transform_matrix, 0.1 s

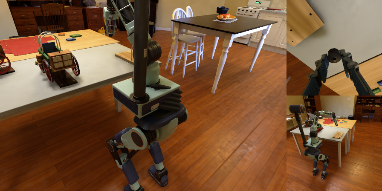R 652 -175 1002, 33 -10 -94, 30 95 0, 31. Base. Camera -563 545 1320, 63 -56 -54, -65 -76 3
matrix: -0.895 0.302 0.329 0.652 0.284 0.953 -0.103 -0.175 -0.345 0.001 -0.939 1.002; gripper: 0.031
base: 0.000 0.000 0.000

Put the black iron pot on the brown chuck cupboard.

matrix: -0.884 0.343 0.316 0.641 0.322 0.939 -0.120 -0.129 -0.338 -0.004 -0.941 1.026; gripper: 0.021
